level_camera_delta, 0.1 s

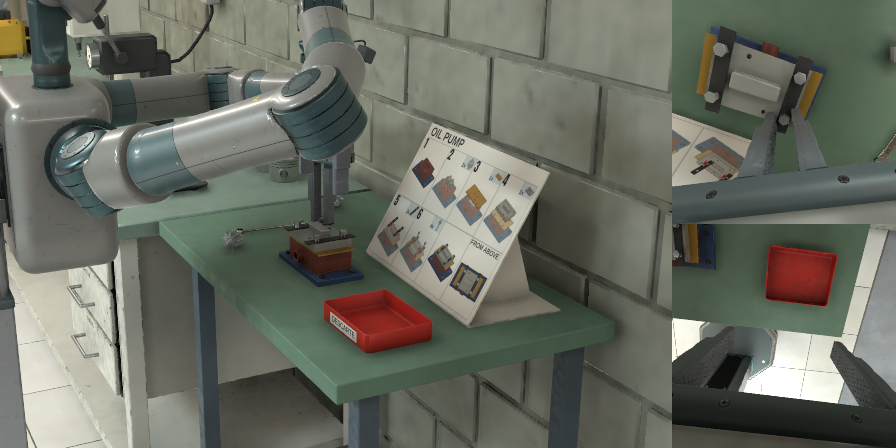R -23 476 1697, 0 100 0, 42 0 -91, 128. L -30 664 2069, 0 100 0, -81 0 59, 21. Camera 756, 0 31 95, 100 0 0

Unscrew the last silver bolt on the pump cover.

R500500500500500500500 L500500500500573500500
